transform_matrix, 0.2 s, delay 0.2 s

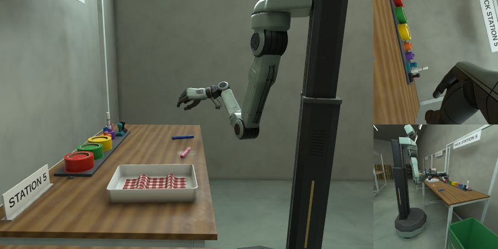R 570 -322 1004, 74 -23 -63, 59 69 43, 17, tips 19 31 148, 20 81 150, 8 53 89, -13 48 80. Base. Camera -5 1141 1246, 34 -91 -22, -94 -35 1
matrix: -0.339 0.585 0.736 0.570 0.685 0.690 -0.233 -0.322 -0.645 0.425 -0.635 1.004; gripper: 0.017; thumb: 0.019 0.031 0.148; index: 0.020 0.081 0.150; middle: 0.008 0.053 0.089; ring: -0.013 0.048 0.080
base: 0.000 0.000 0.000

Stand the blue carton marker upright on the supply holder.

matrix: -0.155 0.833 0.532 0.543 0.954 0.266 -0.138 -0.291 -0.256 0.486 -0.836 0.986; thumb: 0.020 0.031 0.148; index: 0.020 0.082 0.150; middle: 0.008 0.053 0.090
